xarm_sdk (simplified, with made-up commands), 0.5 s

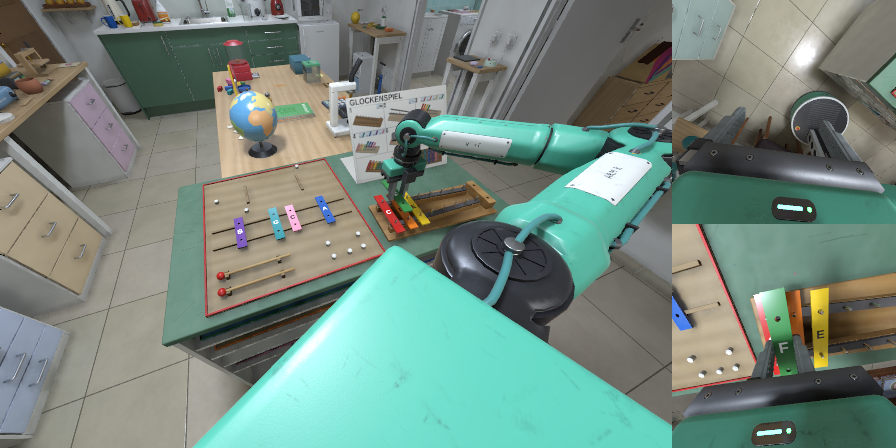R 346 -578 104, 0 0 -100, -46 -89 0, 27. L 442 445 319, 0 0 -100, 0 -100 0, 110. Base. Head -46 48. Camera 107 -58 574, 46 -48 -75, -72 -69 0
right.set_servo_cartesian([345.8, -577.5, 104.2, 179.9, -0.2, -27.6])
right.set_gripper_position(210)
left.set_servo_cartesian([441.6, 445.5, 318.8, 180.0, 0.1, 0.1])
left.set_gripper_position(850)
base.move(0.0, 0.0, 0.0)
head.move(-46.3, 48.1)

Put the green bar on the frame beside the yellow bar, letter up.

right.set_servo_cartesian([283.8, -661.9, 92.7, 179.6, -0.2, -28.4])
right.set_gripper_position(2)
left.set_servo_cartesian([441.7, 445.4, 318.8, 180.0, 0.0, 0.1])
